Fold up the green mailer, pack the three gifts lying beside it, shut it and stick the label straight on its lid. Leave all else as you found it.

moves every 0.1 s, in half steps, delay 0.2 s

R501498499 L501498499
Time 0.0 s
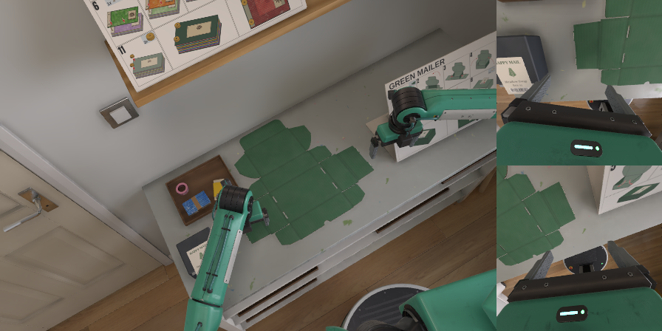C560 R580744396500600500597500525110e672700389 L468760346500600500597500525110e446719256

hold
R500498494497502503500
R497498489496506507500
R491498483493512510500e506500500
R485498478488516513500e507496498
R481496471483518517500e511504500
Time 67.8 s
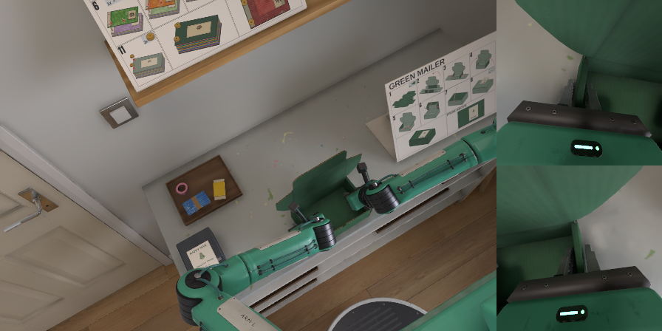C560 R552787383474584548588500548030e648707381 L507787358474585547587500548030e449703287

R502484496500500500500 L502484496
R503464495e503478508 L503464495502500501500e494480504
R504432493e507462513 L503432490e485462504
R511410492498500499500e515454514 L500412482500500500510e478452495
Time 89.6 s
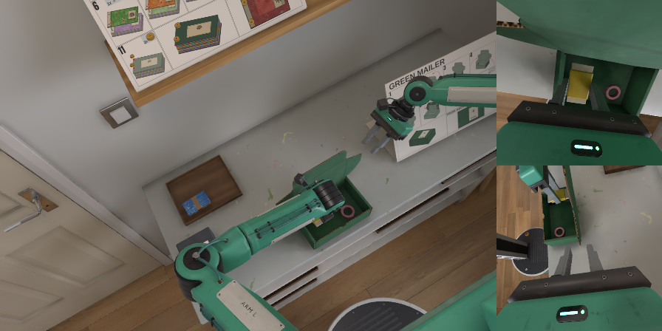C560 R564745400445578470452500588030e677681380 L520769358490598518588500548042e452690297

L498546499
L500562500
L499564502e516534504
L497554501e513524505
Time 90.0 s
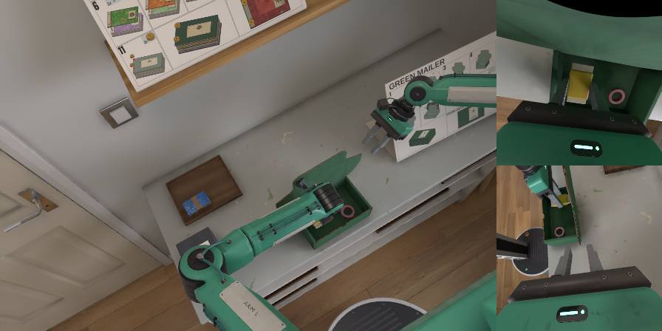C560 R564745400445578470452500588030e677681380 L520778359490598518588500548042e454696297

L498538499
L499524497
L499512497500498500500
L499502497500498500510
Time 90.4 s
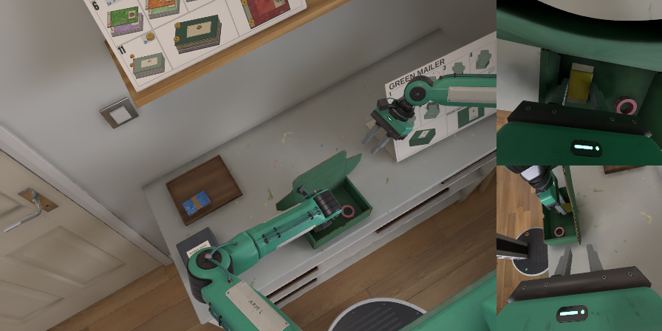C560 R564745400445578470452500588030e677681380 L520788359490598518588500548042e456700297

L499498497500500500509
hold
hold
hold
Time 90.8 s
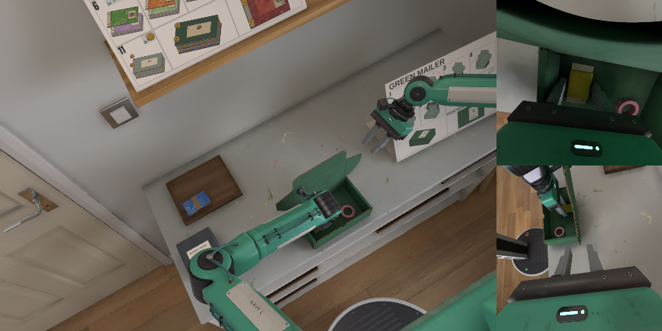C560 R564745400445578470452500588030e677681380 L520788359490598518588500548051e456700297

hold
L499482497
L501460498
L501432498
L498410495500500500505e482454500
L491400487e476444495
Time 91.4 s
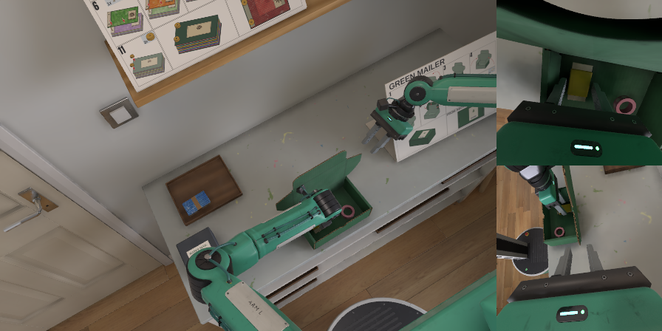C560 R564745400445578470452500588030e677681380 L520783359490598518588500548051e454697297

L480408477500500500518e467448481
L452446458e455464457
L426484442500500500518e441480430
L409504436e437488412
